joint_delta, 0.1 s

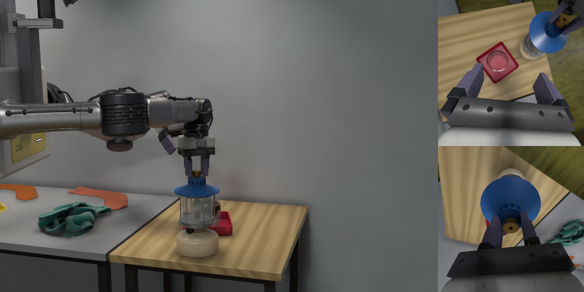R joints 93 3 -96 77 94 -85 -42, 538 77 235, 0 0 -100, -90 -43 0, 36. L joints 36 57 -25 130 -114 80 17, 473 260 274, 52 -37 -77, -58 -82 0, 94. Torso joints 338. Base. Camera 718 -1336 562, -8 98 -18, 100 8 -1

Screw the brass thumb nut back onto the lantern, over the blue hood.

R493500510500491492213500 B500500500
